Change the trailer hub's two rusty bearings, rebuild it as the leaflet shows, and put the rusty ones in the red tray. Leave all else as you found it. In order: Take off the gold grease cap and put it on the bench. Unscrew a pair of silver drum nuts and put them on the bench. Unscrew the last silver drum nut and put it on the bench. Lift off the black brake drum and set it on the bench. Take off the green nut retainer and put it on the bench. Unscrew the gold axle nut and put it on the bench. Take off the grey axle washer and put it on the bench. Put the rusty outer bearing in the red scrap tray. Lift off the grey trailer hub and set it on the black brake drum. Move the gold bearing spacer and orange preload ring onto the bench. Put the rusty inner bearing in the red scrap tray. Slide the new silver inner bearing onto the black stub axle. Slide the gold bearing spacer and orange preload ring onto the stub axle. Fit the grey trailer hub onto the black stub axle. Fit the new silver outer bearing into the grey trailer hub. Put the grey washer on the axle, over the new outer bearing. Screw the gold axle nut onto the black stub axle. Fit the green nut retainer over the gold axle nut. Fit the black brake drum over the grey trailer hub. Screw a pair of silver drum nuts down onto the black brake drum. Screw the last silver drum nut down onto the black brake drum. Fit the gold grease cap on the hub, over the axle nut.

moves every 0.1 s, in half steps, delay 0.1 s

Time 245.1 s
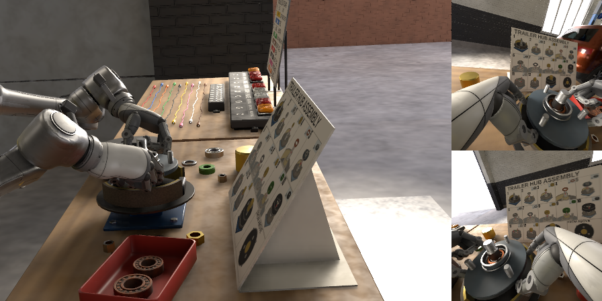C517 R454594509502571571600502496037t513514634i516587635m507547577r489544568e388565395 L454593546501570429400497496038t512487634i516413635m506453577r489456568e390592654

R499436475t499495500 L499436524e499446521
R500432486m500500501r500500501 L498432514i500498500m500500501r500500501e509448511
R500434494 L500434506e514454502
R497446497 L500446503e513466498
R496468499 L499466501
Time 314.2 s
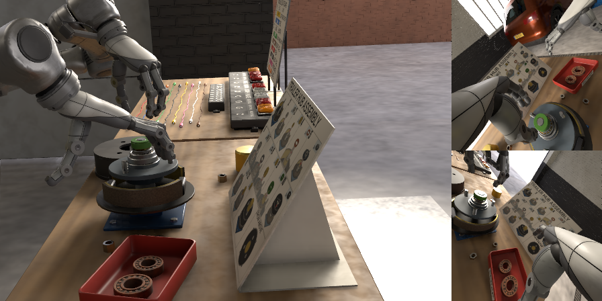C517 R452572457500600499587500549104t506461615i525642612m506642612r488643609e359514390 L454562528500600499414500551054t513485634i526414636m507414636r489456571e418547622

Le517566464
Le519572457
Le513554463
Re503494506
hold
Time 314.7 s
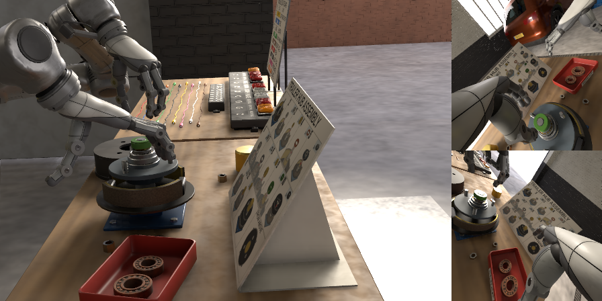C517 R452573457500600499587500549104t506461615i525642612m506642612r488643609e359514390 L454562528500600499414500551054t513485634i526414636m507414636r489456571e421560615

hold
hold
hold
Lt500502500i500496499
Lt498514501i500481497m500490499r500500506
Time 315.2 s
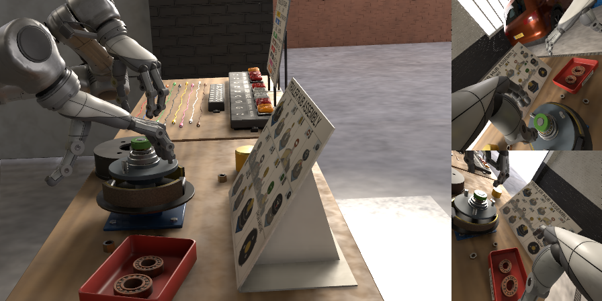C517 R452572457500600499587500549104t506461615i525642612m506642612r488643609e359513391 L454562528500600499414500551054t513485634i526414636m507414636r489456571e421560615

Lt495533497i500463490m500474495r498490529
Lt494544487i499455482m500458486r497452549
Lt495539482i499463480m500456480r496411534
Lt497524485i499478485m500471484r497414509
Lm500485489r503446488
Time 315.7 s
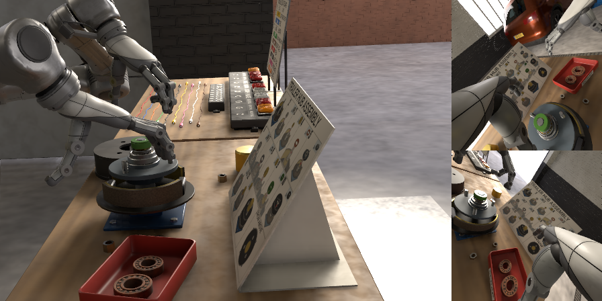C517 R452572457500600499587500549104t506461615i525642612m506642612r488643609e359513391 L454562528500600499414500551104t507525626i525367619m507373624r485413622e421560615

Lm500494495r504481490
Lt500503496r503493495
hold
Lr500498499
R496500513t500502502i500498503m500498503r500497503 L495502511t500499501i500503503m500503503r500503503
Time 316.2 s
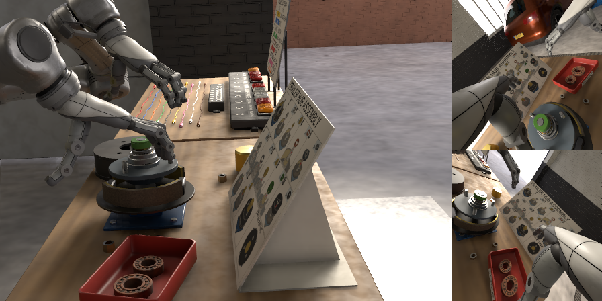C517 R452572457500600499587500549104t506461615i525642612m506642612r488643609e359513391 L454562528500600499414500551104t506539615i525358612m507357613r488357609e421560615

R492504537503502500500t501506504i500494506m500494506r500493506 L490510537497498500500t501495503i500507506m500507506r500507507e484498546
R489506570507504501500t501508508i500491509m500491509r500490509 L486522570493494502500t501492507i500510509m500510509r500510509e468508583
R483504602511508503500t501512510i500489510m500489510r500489510 L480532605485488505500t501489510i500511510m500511510r500511509e448540613
R481502622517514505500t501511507i500489509m500489509r500489509 L475542625475482509500t501488508i500511509m500511509r500511509
R479496629523516505500t500505503i500494505r500495504 L475542634469478509500t500495504i500505504m500505504r500504504
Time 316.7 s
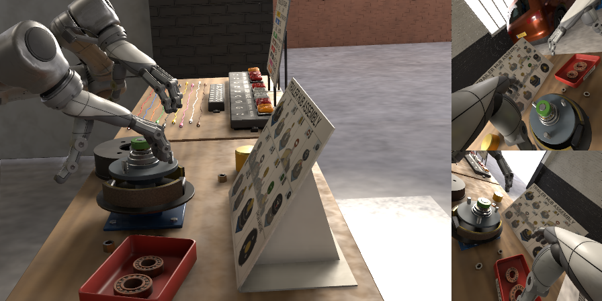C517 R450574469499600504589499546104t506470623i525634621m506634621r488634618e364512394 L451567540499600494412502547104t506531622i525367621m507367622r488367617e415564630

R478496628527518506500i500494504m500495504r500495504 L474546632469478509500t500498501i500505504m500505504r500504503
R476492627527518506500t500499500i500496503m500497503r500497503e561492547 L474544632471478511500i500503502m500503502r500504503
R478492628527518506500t500500499r500497502e565492553 L472546634471478511500m500503502
R478494628527518506500t500502500e569500558 L472546634472476509500t500499500i500502501
R479498626527518506500t500501500i500499500m500499500e574510562 L474548632472476509500t500497500e352552577
